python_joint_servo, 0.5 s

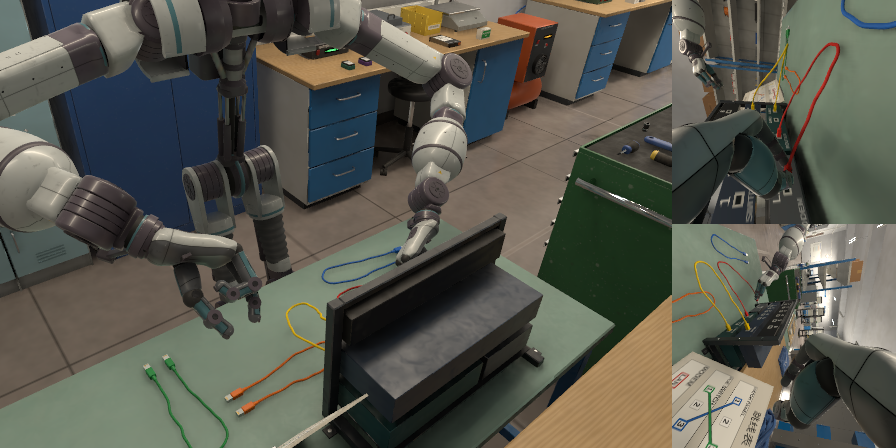R joints 48 79 -45 107 116 -34 -102, 669 -400 1127, 76 4 -64, -1 100 5, 13, tips 21 34 153, 23 82 155, 9 54 92. L joints 48 58 -79 109 -7 -9 5, 606 148 847, 78 -8 -62, 1 99 -12, 1, tips 21 -42 153, 25 -71 155, 9 -56 79. Torso joints 564. Base. Camera 1205 -675 1710, -63 54 -57, 63 78 4
right.servo_j([0.834, 1.381, -0.793, 1.868, 2.026, -0.588, -1.784])
right.gripper.move(0.013)
right.move_thumb(0.021, 0.034, 0.153)
right.move_index(0.023, 0.082, 0.155)
right.move_middle(0.009, 0.054, 0.092)
left.servo_j([0.836, 1.013, -1.383, 1.906, -0.125, -0.158, 0.090])
left.gripper.move(0.001)
left.move_thumb(0.021, -0.042, 0.153)
left.move_index(0.025, -0.071, 0.155)
left.move_middle(0.009, -0.056, 0.079)
torso.move(0.564)
base.move(0.000, 0.000, 0.000)

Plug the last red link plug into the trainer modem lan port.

right.servo_j([0.835, 1.380, -0.793, 1.867, 2.024, -0.589, -1.784])
left.servo_j([0.854, 0.988, -1.386, 1.852, -0.115, -0.132, 0.092])
left.gripper.move(0.000)
left.move_thumb(0.023, -0.049, 0.151)
left.move_index(0.026, -0.066, 0.153)
left.move_middle(0.009, -0.055, 0.079)
